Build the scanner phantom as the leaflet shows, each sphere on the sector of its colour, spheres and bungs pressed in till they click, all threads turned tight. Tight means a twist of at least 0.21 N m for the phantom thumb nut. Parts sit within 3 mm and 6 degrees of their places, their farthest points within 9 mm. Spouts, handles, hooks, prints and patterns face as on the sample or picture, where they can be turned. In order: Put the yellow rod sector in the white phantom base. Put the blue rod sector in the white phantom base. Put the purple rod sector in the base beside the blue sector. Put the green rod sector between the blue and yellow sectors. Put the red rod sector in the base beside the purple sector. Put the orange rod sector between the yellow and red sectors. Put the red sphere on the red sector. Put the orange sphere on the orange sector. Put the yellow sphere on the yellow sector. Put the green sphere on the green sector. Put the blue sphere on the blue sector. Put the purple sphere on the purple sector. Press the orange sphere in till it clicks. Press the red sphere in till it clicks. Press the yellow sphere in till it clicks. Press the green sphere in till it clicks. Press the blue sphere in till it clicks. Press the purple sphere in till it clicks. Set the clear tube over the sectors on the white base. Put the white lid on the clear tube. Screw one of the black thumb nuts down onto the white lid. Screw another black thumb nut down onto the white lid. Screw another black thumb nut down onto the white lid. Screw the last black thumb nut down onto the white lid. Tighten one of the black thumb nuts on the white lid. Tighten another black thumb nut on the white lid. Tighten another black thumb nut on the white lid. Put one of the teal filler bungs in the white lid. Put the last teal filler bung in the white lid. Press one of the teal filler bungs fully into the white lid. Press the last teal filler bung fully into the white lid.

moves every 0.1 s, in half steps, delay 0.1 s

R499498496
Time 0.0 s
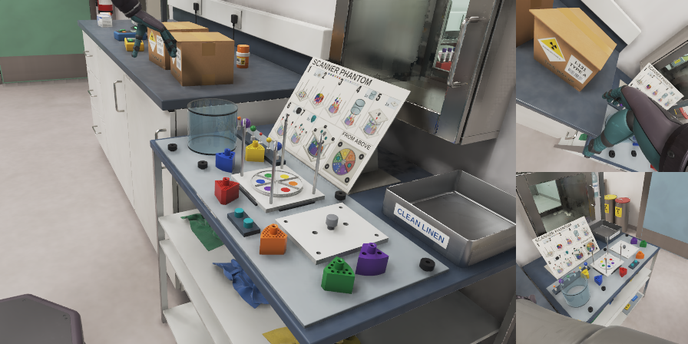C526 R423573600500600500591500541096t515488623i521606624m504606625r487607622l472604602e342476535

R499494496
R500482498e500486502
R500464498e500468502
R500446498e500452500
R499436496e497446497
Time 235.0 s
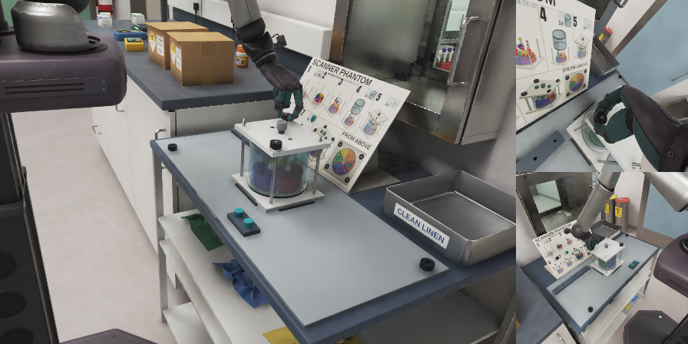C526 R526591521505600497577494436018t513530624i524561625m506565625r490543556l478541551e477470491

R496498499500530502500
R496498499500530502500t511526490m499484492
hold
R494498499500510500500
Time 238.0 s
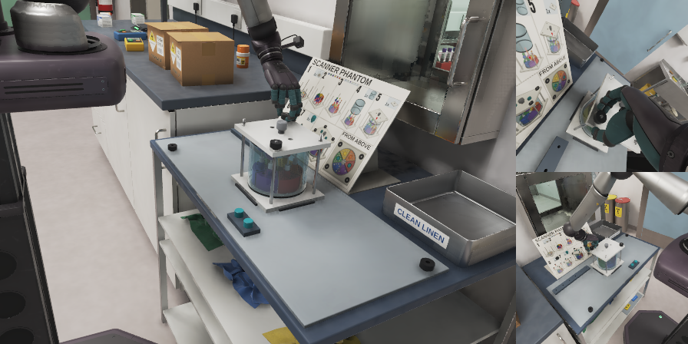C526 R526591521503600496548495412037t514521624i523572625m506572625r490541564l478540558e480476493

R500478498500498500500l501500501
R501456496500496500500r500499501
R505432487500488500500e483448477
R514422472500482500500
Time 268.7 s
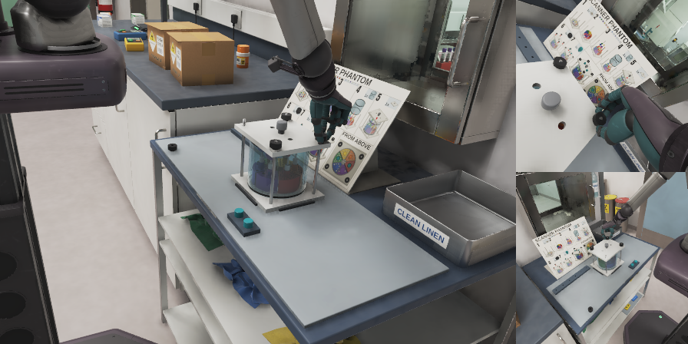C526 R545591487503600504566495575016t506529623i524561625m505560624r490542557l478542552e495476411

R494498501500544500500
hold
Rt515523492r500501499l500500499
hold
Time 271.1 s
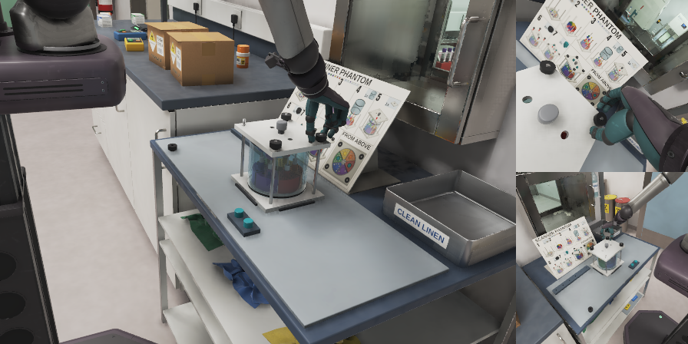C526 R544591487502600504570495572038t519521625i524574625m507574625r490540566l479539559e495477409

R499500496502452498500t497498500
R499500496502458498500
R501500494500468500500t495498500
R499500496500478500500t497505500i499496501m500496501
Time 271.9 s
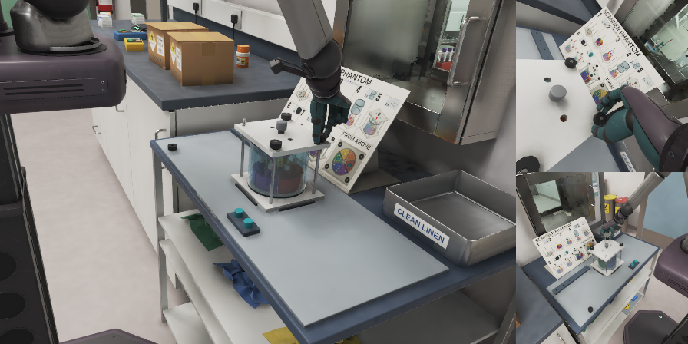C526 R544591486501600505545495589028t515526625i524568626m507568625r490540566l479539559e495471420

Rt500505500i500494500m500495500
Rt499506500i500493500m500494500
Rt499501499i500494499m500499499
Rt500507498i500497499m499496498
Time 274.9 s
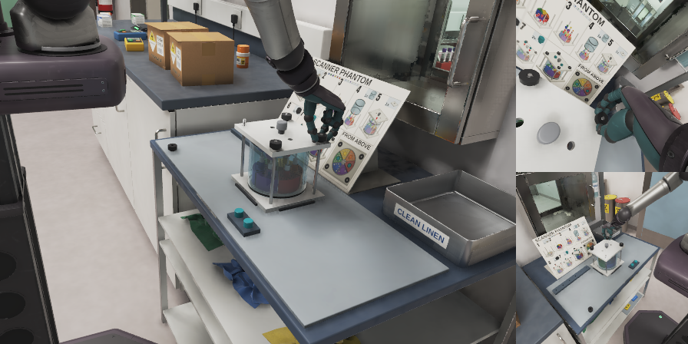C526 R544591487505600503591495542016t508531623i525558624m506565626r490543556l478542551e497491401

Rt520530487i497488495
hold
Rt521531487i496488495
Rt512516496i498494498m500490496
Rt499500500i499500500m500499500
Rt500498500i500502500m500502500
Rt501496500i500504500m500504500
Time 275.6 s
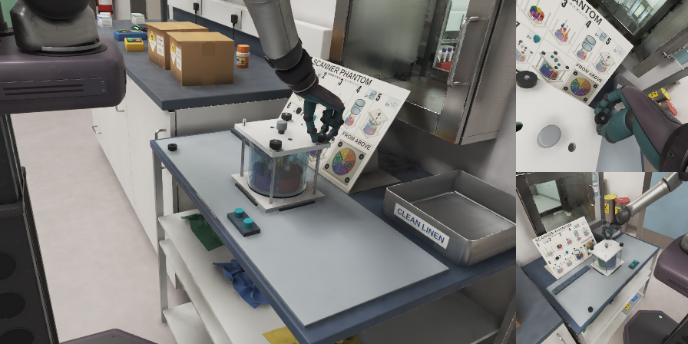C526 R544591487505600503591494540019t506529624i525559625m506567626r490543556l478542551e497491401

R501498496500502500500t504490500i501512500m500509499r500499502l500499501
Rt507490500i500514500r500498506l501497503
R498500500t508492500i498511500m500502499r500499505l501498505
Rt504499501i498503501m500498500
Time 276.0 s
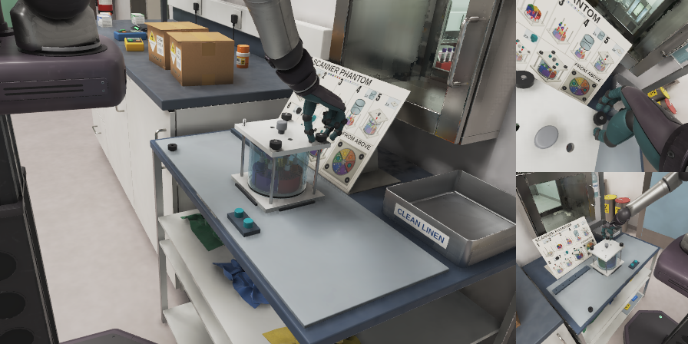C526 R544591486505600503592494539040t513519624i525573625m506575625r490541560l479539554e497491401

Rr500500502l500500502
Rt501503500r500500502l500500503
Rt502503500i500499500r500500502
R498500500r500500502
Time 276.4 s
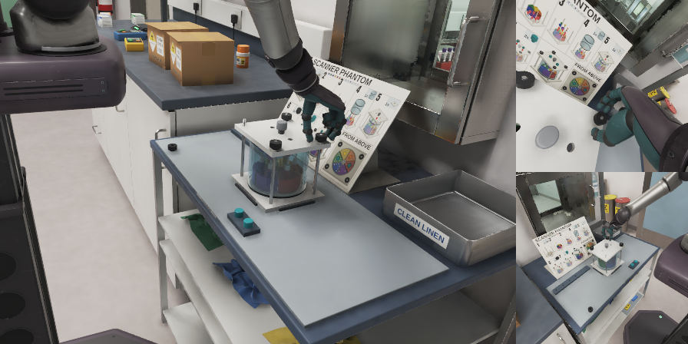C526 R544591487504600503592495540037t514521624i524573626m506573625r490541563l478539558e497491401

Rr500500502l500500502
Rr500500502
R498488500
R498466500r500499501
R489442505504500499500e482458494
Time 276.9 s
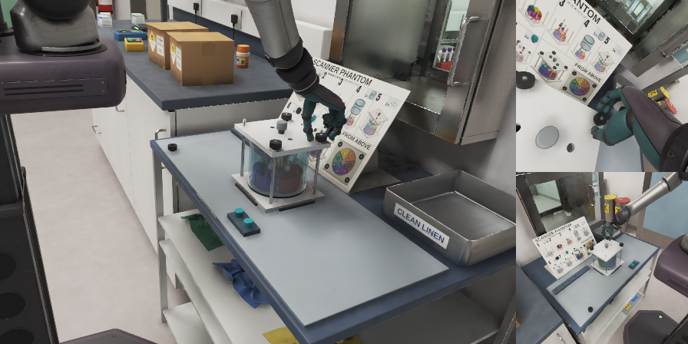C526 R544589487505600503592495540036t516522624i524572626m506573625r490541566l478539560e496489401

R476424512508502500500t499500500e475448489
R449436528511502502500t499499500e481466490
R422466546511502504500e500500500
R399500561511502504500
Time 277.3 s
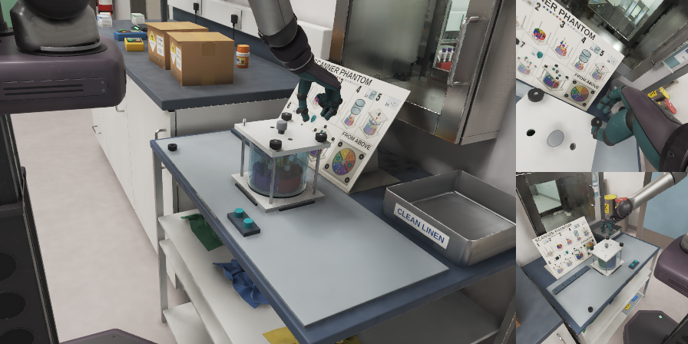C526 R536578491504600508592493538036t515521624i524572626m506573625r490540566l478539560e493483400

R390516568511502502500
R389520570513502501500e534558533
R388518568513502501500e537564537
R388518568513502501500e538568553
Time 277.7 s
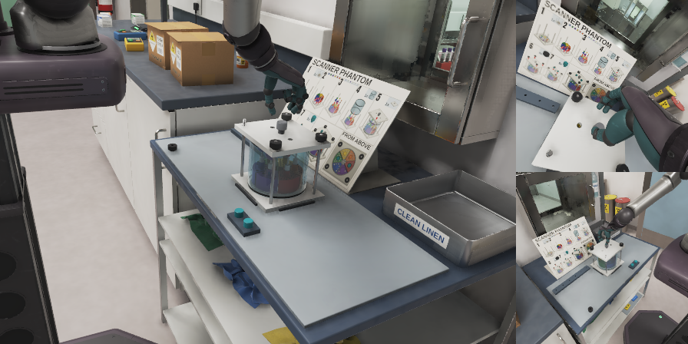C526 R517581503503599516593492536037t515521624i524572626m506573625r490540566l478539560e499492404

R386518568511502502500e542566567
R386520568511502502500e540570579
R388520568511502502500e535572595
R388520568513502501500e531574602
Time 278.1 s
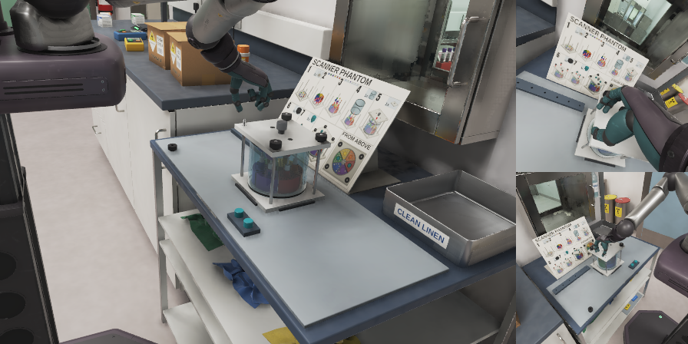C526 R497585516502597522593490535037t515521624i524572626m506573625r490540566l478539560e506505418

R388520568513502501500
R386520568513502501500e514574626
R386520568511502502500e503576633
R388520566511502502500e490580631
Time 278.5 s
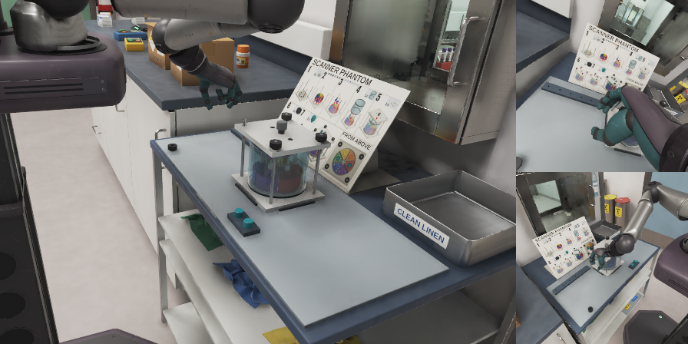C526 R476589529501596530594489533037t515521624i524572626m506573625r490540566l478539560e509518440

R388520566513502501500e480574631
R392530565513502501500e467576628
R395544562513502501500e455578621
R407566553513502501500e448582600
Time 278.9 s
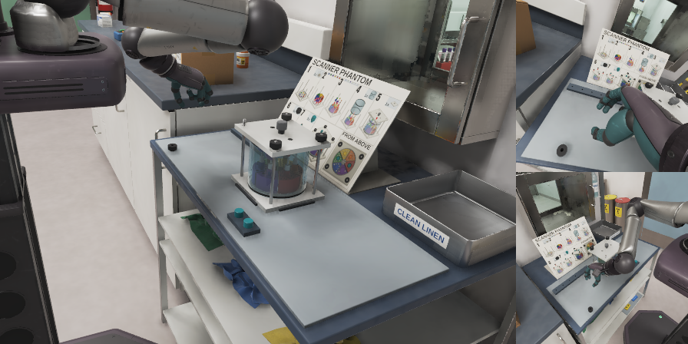C526 R457594541501593536594487530037t515521624i524572626m506573625r490540566l478539560e503532464

R425588541515502501500
R446604526515502501500
R468610513515502501500
R484598503511502502500e473556506
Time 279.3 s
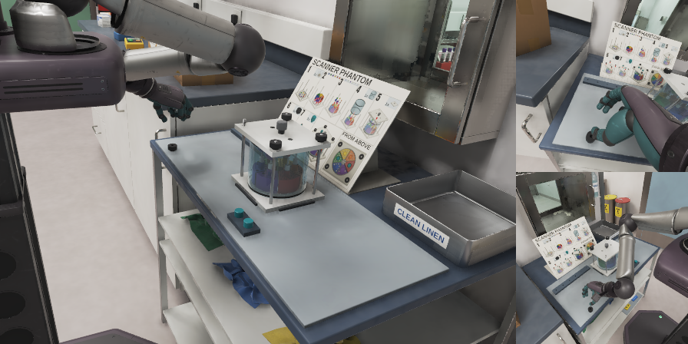C526 R446611547501590544595485528037t515521624i524572626m506573625r490540566l478539560e494546475

R494576499e482534504
R498548498504500501500e490514508
Re496500509
hold
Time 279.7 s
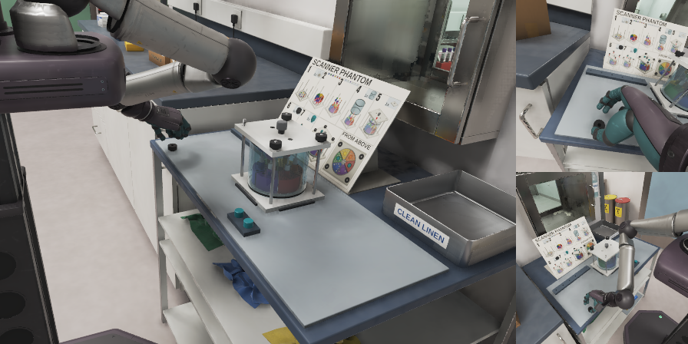C526 R445622548500588547595485527037t515521624i524572626m506573625r490540566l478539560e492550476

hold
R499498496
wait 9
R501514494
R502530489e494498512
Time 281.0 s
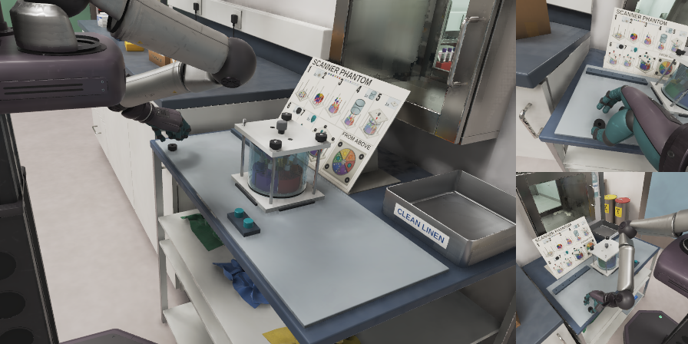C526 R445623548500588547595485527037t515521624i524572626m506573625r490540566l478539560e492550476

R502538489e491490525
R501534494e491492523
R499522496e494498512
hold
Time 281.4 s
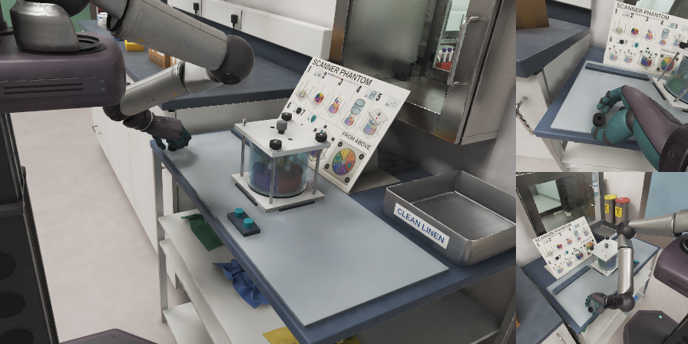C526 R446629547500588547595485527037t515521624i524572626m506573625r490540566l478539560e490549479

hold
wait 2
Rt500505500i500494500m500495500
hold
Ri500494500m500495500
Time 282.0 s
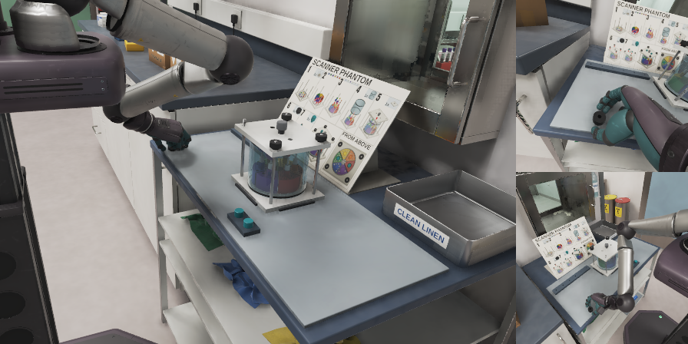C526 R445629546500588547595485527032t515522624i524569626m506570625r490540566l478539560e490549479

Rt500499500i500494500m500495500
Ri500494500m500495500
Ri500494500m500495500
Ri500494500m500495500
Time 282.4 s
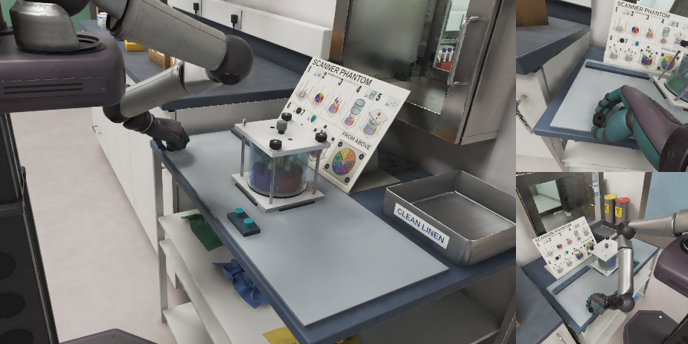C526 R446629546500588547595485527027t515522625i524562626m506564625r490540566l478539560e490549479

Ri500493500m500494500
R498500498i500499500m500494500
Ri499500499m500493499
Ri499501499m500493499
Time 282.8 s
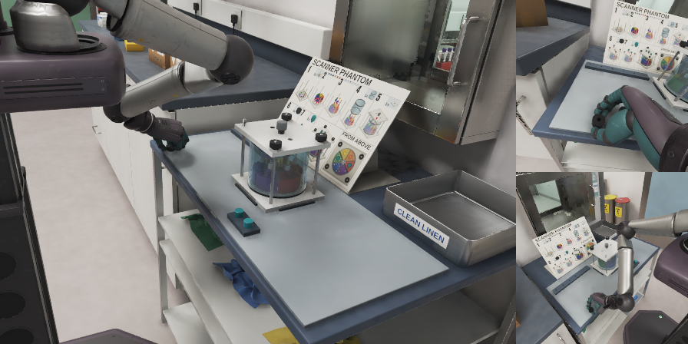C526 R446629546501588547595485527025t515520625i524559626m506561627r490540566l478539560e490549479

Rm500492499
Rt500506499i500497499m500497498
Rt500512498i499495499m499495497r500500499l501500499
Rt501517497i499493498m499493496r500500497l501500497
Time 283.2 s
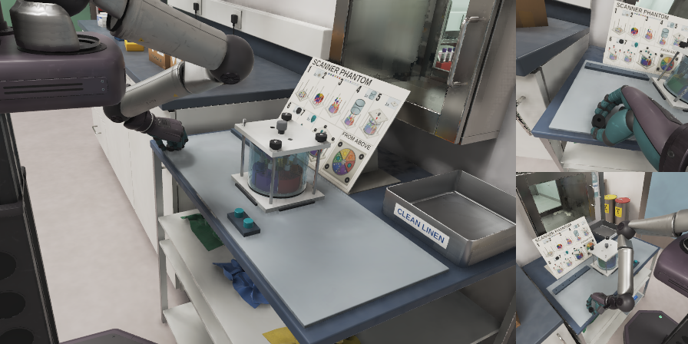C526 R446629546501588547595485527023t515521625i524559625m507559626r490540566l478539560e490549479

Rt501518496i499492497m499491496
R501490496t502517496r500500497l501500497
R503470495r500500497
R519448485502492500500t502515497i498494498m499493497r500500497l501500498
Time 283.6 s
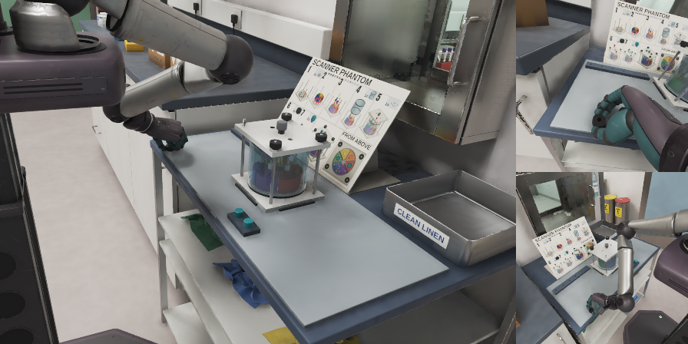C526 R446628546500588547595485527021t515522625i524558625m506558626r490540562l479539556e491548479

R542436466502482500500t501512498i498495499m500494498r500500497l500500498
R564432447500474500500l500500498
R578430435500470500500i499494498r500501497l500500498e573374398
R585426432500466502500l500501498
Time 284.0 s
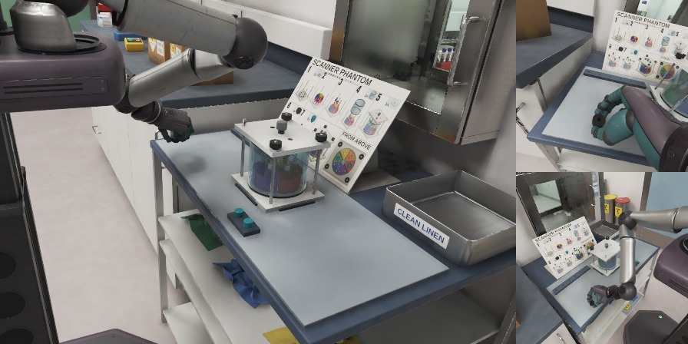C526 R454617541495588547592485537021t515522625i523558626m507558626r490540559l479539553e502531468

R587426429500466502500
R584426428500466500500t502514497m499494497r500501499l500501499
R584426428500466500500t502513497l500501499
R585424430500464500500
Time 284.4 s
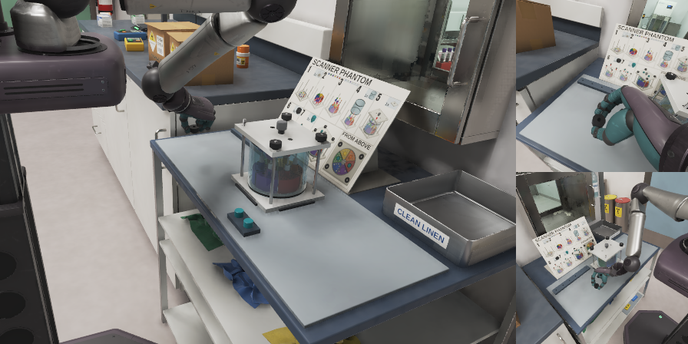C526 R469604529485588546582485555021t515522625i524558625m507558626r490541557l479541552e508503444

R585424430500464500500t501513497r499501499l500501499e463372344
R583426430500464502500e449404337
R585426430498466502500t501515497i499493498r499502499e438442325
R581430433498466500500t501516496m500493497e435486326
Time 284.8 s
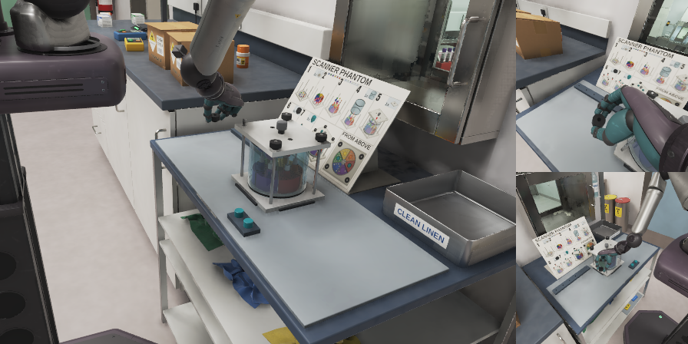C526 R484590517475588542568485572021t515522625i524558625m506558626r490542556l478542551e500484416

R574436438500470500500t501517496i499492497r500501500
R560452450500476500500t501515497i498493497m499494497
R543470464500482500500t501513498i498494498m499494498
R524486478t501512498m499495498
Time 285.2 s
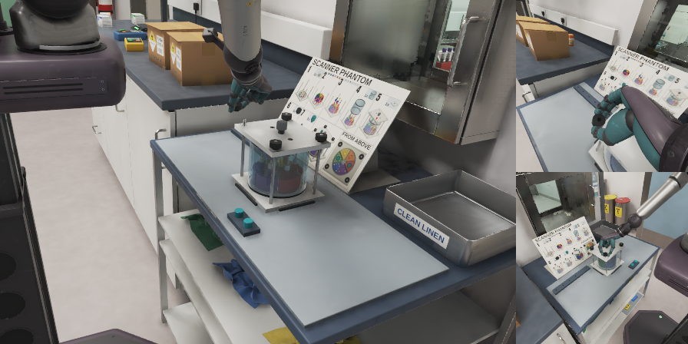C526 R497580506469588536554486583021t515522624i524558625m506558626r490543556l478542551e491489392

R510494490m500495498
R502498498500498502500
hold
hold
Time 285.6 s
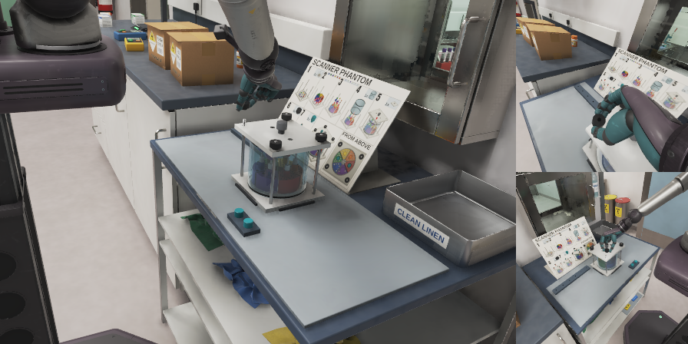C526 R500579504467588535551486585021t515522625i523558626m506558626r490543556l478542551e490492389

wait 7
R496500501
hold
hold
hold
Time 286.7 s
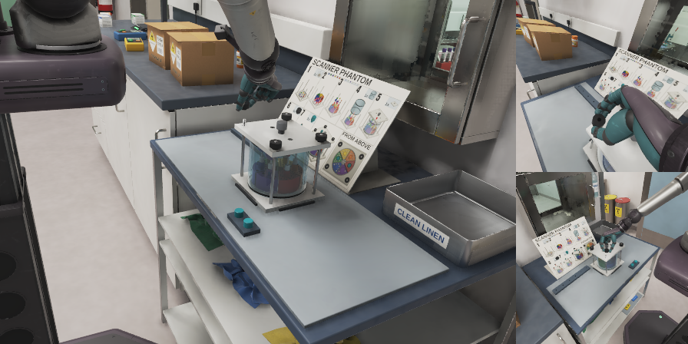C526 R499579505467588535551486585021t515522625i523558626m506558626r490543556l478542551e490492389

R499510506495500497500
R503520512488500494500
R503528512
R500530508493500497500
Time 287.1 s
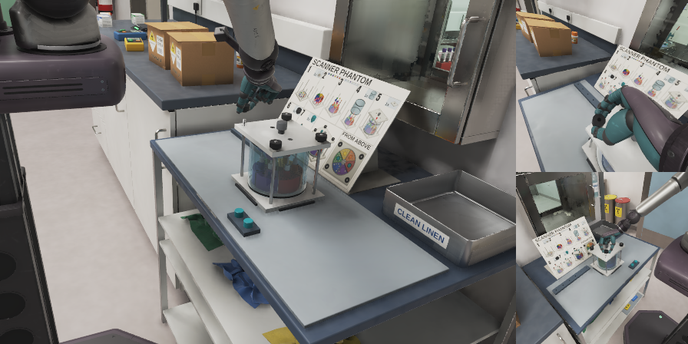C526 R500582506468590531551489585021t515522625i523558626m506558626r490543556l478542551e493488396

R496526501
R498522498
R498512500500500498500
R500506500
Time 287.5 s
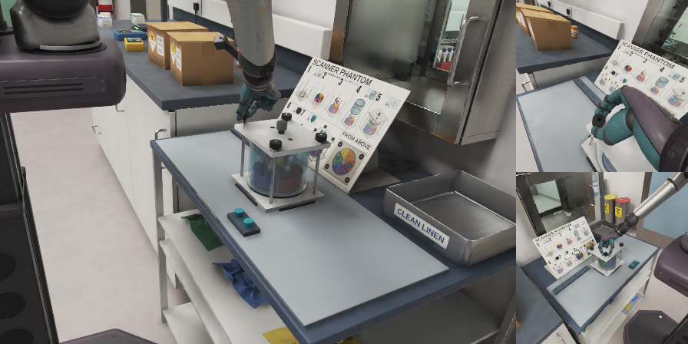C526 R500587506469590530551490585021t515522625i523558626m506558626r490543556l478542551e495489398

hold
hold
hold
R496504499500522500500
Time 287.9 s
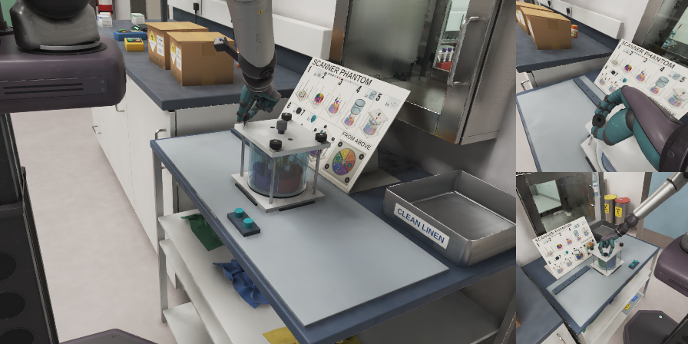C526 R500587506469590529551489585021t515522625i523558626m506558626r490543556l478542551e495489398

R496508499500544500500
R495512497500562500500
R495514497500568500500t500514497
R495512495500572500500t501516497i499493498
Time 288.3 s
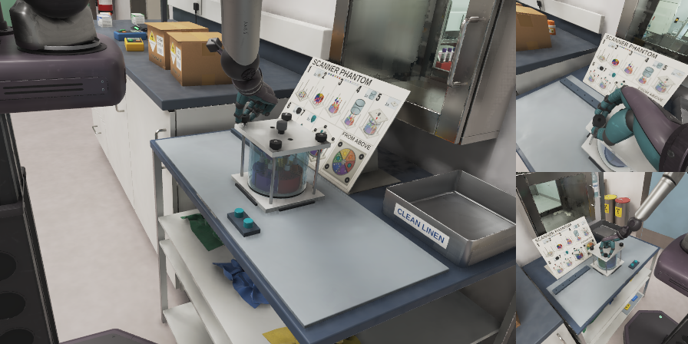C526 R500589506479590538575490565021t514522625i523557625m506558626r490543556l478542551e497476414

R495508495500570498500t502518496i499493497m500494497
R497504495498550498500
R497502497t504517496m499493497
hold
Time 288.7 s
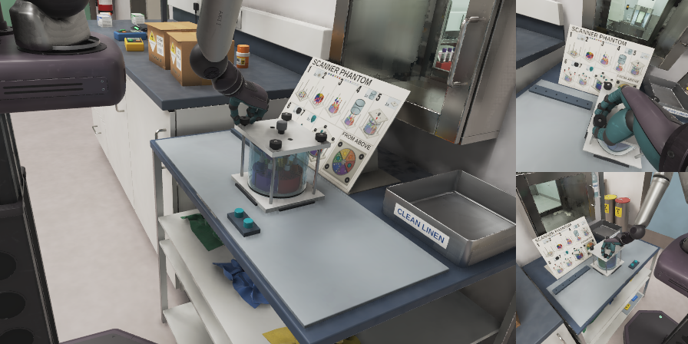C526 R500590506493590542592490538020t513523624i524557625m507559626r490543556l478542551e498473427

hold
hold
R498500500t501508499i499496499m500496499
R498498500498500498500t499500500i500499500m501500500
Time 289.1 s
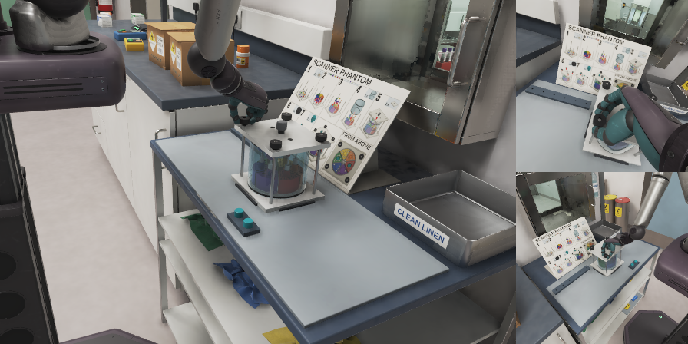C526 R500590506493591542592490537021t514523624i524558625m506559626r490543556l478542551e498473428

R498498502485500495500t500498500i500502500m500502500
R499498506472500492500t500496500i500504500m500504500
R500496508461502488500t501493499i501514499m499514499r500499502l500499501
R500496510458502487500i500513500m500512500r500500504l501498505
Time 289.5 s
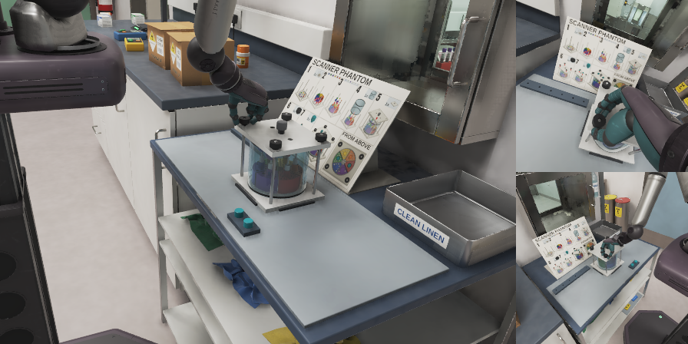C526 R501590506497596529592491538032t514518624i524564625m506565626r490543556l478542551e495466441

R500496510456502487500t501499500r500499504l500499504
R500496510459500489500t500505501m500502500r500497504l501498504
R500494516472494492500t500506500r500498504l501499504
R499496523485488495500t500505500r500499505l501499504
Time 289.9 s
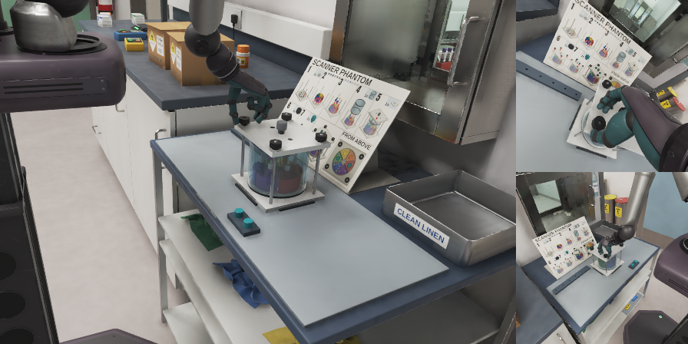C526 R501590507504600505591494541041t514517625i524573625m506573626r490540562l479539557e485458461

R506498525496484499500t501506500
R513498524500482500500
R521498520500482500500t501508499r500500501
R525498513502482500500t500509499
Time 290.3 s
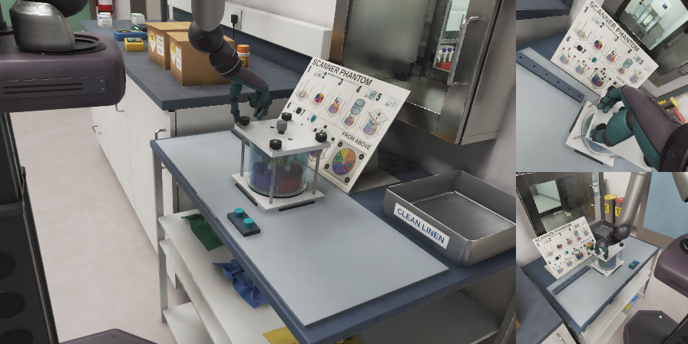C526 R502589512504600503587495550041t517517625i524573625m506573626r490540566l479539559e485457462

R527498500502482500500t498509499
R526498488502482500500t497507499
R519500477500482500500t496505499
R512500471500482500500t494501499
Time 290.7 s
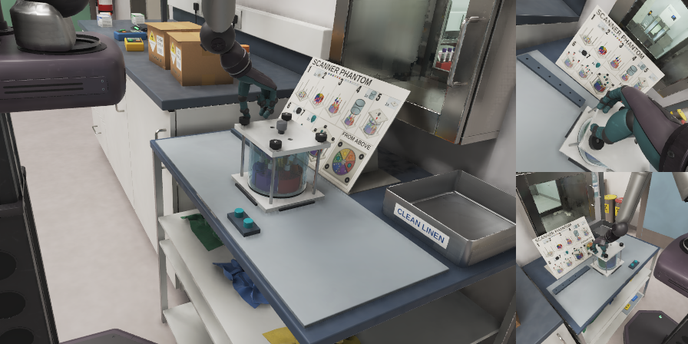C526 R507589512504600504581495559030t519528624i524573625m506573626r490540566l479539559e486458457

R499500467500482500500t493497500
R487502468500480500500t494493501
R476502475500480500500t496490501
R467502483502482502500t498488502
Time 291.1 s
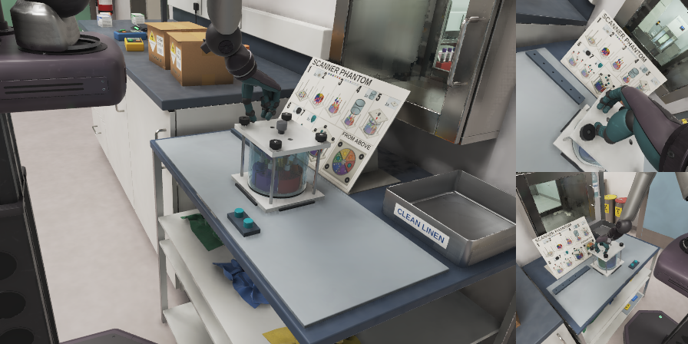C526 R507589507504600504573494568028t511530622i524573625m506573626r490540566l479539559e488458450

R462502494502482502500t501487502
R462502504500482502500t503489502
R467500518500480502500t506493501
R475500524500482502500t507497501
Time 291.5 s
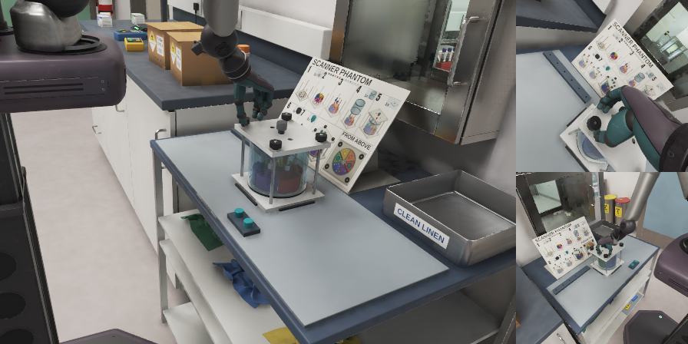C526 R501589507503600504565495576043t510515625i524573625m506573626r490540566l479539559e489458448

R486500528500482500500t507501500
R496500530500482500500t505504500
R506498527502482500500t503506500
R515498521502482500500t501507500
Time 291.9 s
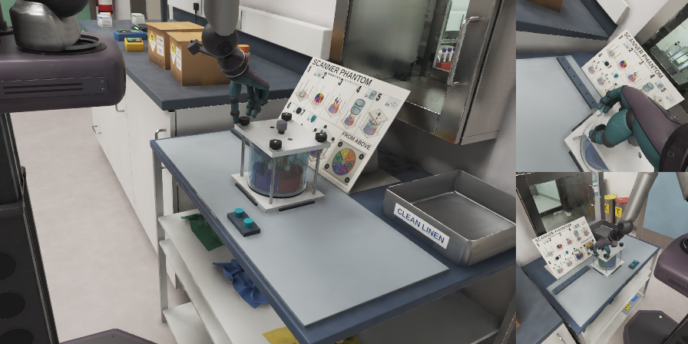C526 R499590513502600504556495583043t518515625i524573625m506573626r490540566l479539559e490459449

R523498511502482500500t499507499
R524500499500482500500t497505499
R524498488500482500500t495504499
R522498479500482500500t492502500
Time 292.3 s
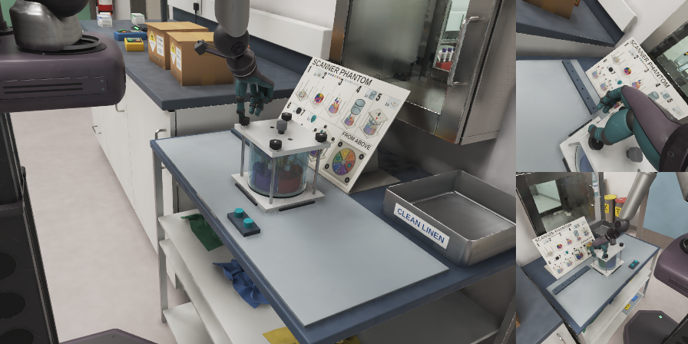C526 R503589515502600505547495588033t522525624i524573625m506573626r490540566l479539559e492462445

R514500470500482500500t490498500
R502502465500482500500t490494501
R488502466500482500500t493490501
R477502470500480502500t497488501
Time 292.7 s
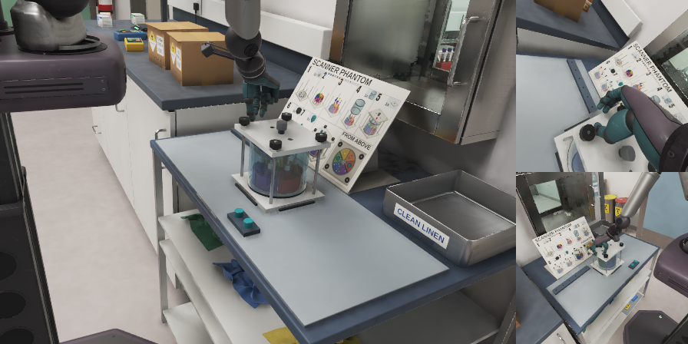C526 R505589510502600505537495593029t511529623i524573625m506573626r490540566l479539559e493464435

R469500480500480502500t500488501
R465500489502482502500t502491501
R464500502502482500500t505494501
R468500511500482500500t506498501
